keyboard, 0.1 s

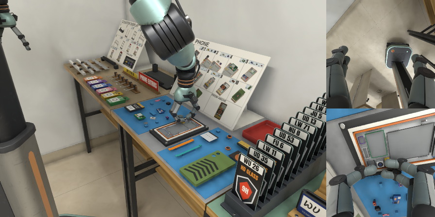R 83 483 829, 1 100 0, -90 1 -43, 10, tips 0 -16 130, 12 15 131, -12 8 129. L -686 255 1104, 0 100 0, 99 0 -12, 126, tips 0 75 145, 12 -74 147, -12 -74 147. Base. Camera 1283, 0 46 89, 100 0 0

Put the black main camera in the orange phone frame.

R> z3
